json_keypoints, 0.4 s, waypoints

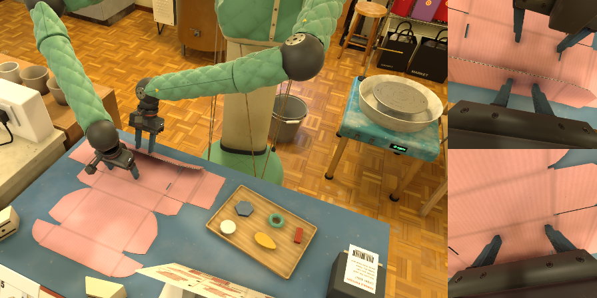R 667 -409 16, -22 6 -97, -27 -96 0, 90. L 571 -360 43, 32 -10 -94, -27 -96 0, 40. Camera 1379 -34 888, -71 -4 -71, -11 99 5
{"right": {"points": [693.2, -416.0, 133.4, 681.7, -355.7, 16.5, 652.1, -461.7, 16.5]}, "left": {"points": [532.1, -348.6, 155.8, 562.5, -388.9, 42.9, 578.8, -331.0, 42.6]}}

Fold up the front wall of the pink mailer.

{"right": {"points": [689.2, -413.8, 118.3, 675.6, -352.5, 2.2, 646.1, -458.5, 1.8]}, "left": {"points": [537.6, -349.9, 149.7, 568.6, -390.5, 37.1, 584.8, -332.7, 36.7]}}
